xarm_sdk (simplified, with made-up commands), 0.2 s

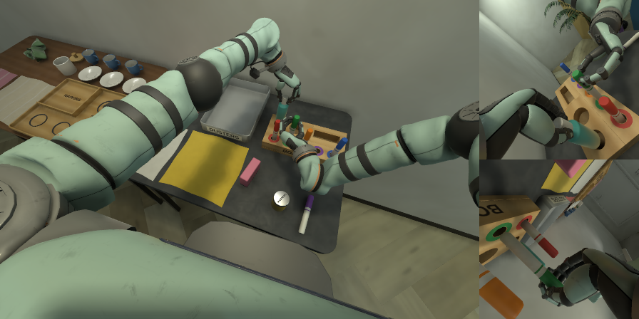R 522 -21 165, 99 -10 -4, 10 99 1, 14, tips 12 27 104, 17 53 105, 4 54 105. L 604 27 172, 0 0 -100, 2 100 0, 13, tips 13 -25 105, 17 -50 106, 4 -51 105. Base. Head 17 57. Camera 86 21 639, 47 16 -87, 29 -96 -2
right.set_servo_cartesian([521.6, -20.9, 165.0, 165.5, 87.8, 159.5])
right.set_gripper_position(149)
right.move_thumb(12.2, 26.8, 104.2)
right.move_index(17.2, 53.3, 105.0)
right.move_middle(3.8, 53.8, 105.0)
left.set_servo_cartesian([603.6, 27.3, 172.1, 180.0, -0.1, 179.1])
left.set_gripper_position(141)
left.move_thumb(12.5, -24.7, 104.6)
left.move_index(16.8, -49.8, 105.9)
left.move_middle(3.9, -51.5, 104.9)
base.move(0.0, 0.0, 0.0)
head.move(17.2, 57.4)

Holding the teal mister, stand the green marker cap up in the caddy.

right.set_servo_cartesian([522.1, -22.3, 155.1, 165.6, 87.8, 159.6])
right.set_gripper_position(2)
right.move_thumb(12.6, 38.8, 100.2)
right.move_index(17.5, 45.7, 102.4)
right.move_middle(3.3, 49.2, 103.1)
left.set_servo_cartesian([603.7, 27.1, 172.2, 179.9, -0.1, 179.1])
left.set_gripper_position(1)
left.move_thumb(14.0, -43.5, 98.0)
left.move_index(16.5, -36.6, 100.9)
left.move_middle(4.2, -45.8, 102.5)
base.move(0.0, 0.1, 0.0)
